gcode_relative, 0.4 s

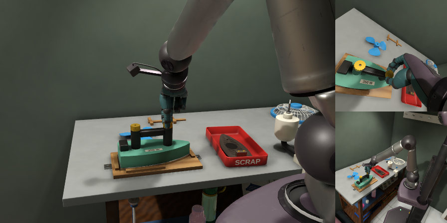R 523 6 126, -1 0 -100, 84 -54 -1, 17, tips 15 30 124, 24 61 125, 6 64 125, -10 43 56, -22 42 51. Base. Camera -133 435 426, 79 -52 -32, -54 -84 1

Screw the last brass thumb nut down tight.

G91 G1 X0.0 Y-0.1 Z-0.3 A-0.1 B-0.2 C-43.2 S2.5
